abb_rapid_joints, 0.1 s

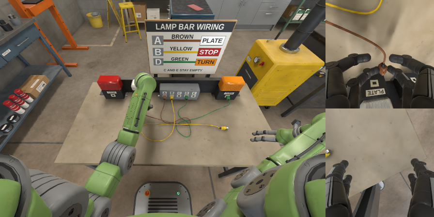R joints 57 -27 89 54 69 -151 130, 315 -512 908, 11 2 -99, -54 -84 -8, 126, tips 18 -74 147, 18 74 147, -18 74 147, -18 -74 147. L joints -16 -4 63 55 34 -137 -18, 554 138 884, 18 26 -95, -21 95 22, 32, tips 18 24 130, 18 -24 130, -18 -7 142, -18 24 148. Torso joints 665. Base. Head 0 54. Camera 105 -2 1501, 58 0 -81, 0 -100 0
T_ROB_R: MoveAbsJ [57.5,-26.8,89.5,53.7,69.2,-150.5,130.5], vmax, fine, tool0;
T_ROB_R: g_MoveTo 126.1;
T_ROB_R: Set_thumb [18.4,-73.8,146.7];
T_ROB_R: Set_index [18.4,73.6,146.7];
T_ROB_R: Set_middle [-18.4,73.6,146.7];
T_ROB_R: Set_ring [-18.4,-73.6,146.7];
T_ROB_L: MoveAbsJ [-16.0,-3.9,63.2,55.3,34.0,-137.4,-17.6], vmax, fine, tool0;
T_ROB_L: g_MoveTo 32.4;
T_ROB_L: Set_thumb [18.4,24.2,130.2];
T_ROB_L: Set_index [18.4,-24.2,130.3];
T_ROB_L: Set_middle [-18.4,-7.1,142.3];
T_ROB_L: Set_ring [-18.4,24.4,148.2];
Set_torso [664.7];
Set_base [0.0,0.0,0.0];
Set_head [0.0,54.3];

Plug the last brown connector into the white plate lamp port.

T_ROB_R: MoveAbsJ [57.4,-26.7,89.4,53.7,69.1,-150.5,130.5], vmax, fine, tool0;
T_ROB_L: MoveAbsJ [-14.3,-0.8,59.2,56.2,33.7,-134.1,-30.8], vmax, fine, tool0;
T_ROB_L: g_MoveTo 31.9;
T_ROB_L: Set_thumb [18.4,23.8,131.0];
T_ROB_L: Set_index [18.4,-24.2,130.2];
T_ROB_L: Set_middle [-18.4,6.9,134.6];
T_ROB_L: Set_ring [-18.4,10.3,144.6];
Set_base [0.0,0.1,0.0];
Set_head [-0.1,54.3];
